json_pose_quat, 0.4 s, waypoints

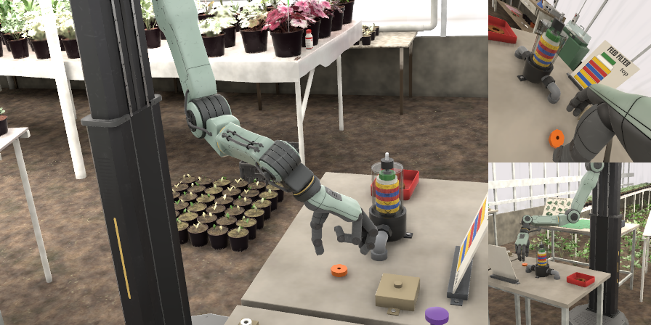R 596 -247 71, 0 0 -100, 92 38 0, 79, tips 19 7 149, 31 105 150, 8 105 150, -13 49 79. Base. Camera 973 -1481 815, -41 83 -37, 91 40 -9
{"arm": {"position": [0.596, -0.247, 0.071], "rotation": [0.001, -0.557, -0.831, -0.002], "gripper": 0.079, "thumb": [0.019, 0.007, 0.149], "index": [0.031, 0.105, 0.150], "middle": [0.008, 0.105, 0.150], "ring": [-0.013, 0.049, 0.079]}, "base": [0.000, 0.000, 0.000]}

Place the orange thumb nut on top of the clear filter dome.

{"arm": {"position": [0.594, -0.254, 0.065], "rotation": [-0.001, -0.548, -0.836, -0.001], "middle": [0.008, 0.106, 0.150]}}
